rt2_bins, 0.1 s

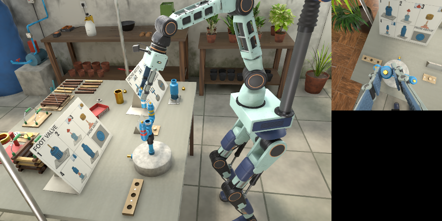R 590 138 422, 43 12 -90, 24 -97 -1, 28. Base. Camera 592 1016 915, -9 -82 -56, -99 15 -6

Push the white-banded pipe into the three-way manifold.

0 127 126 118 128 128 127 210 128 128 128
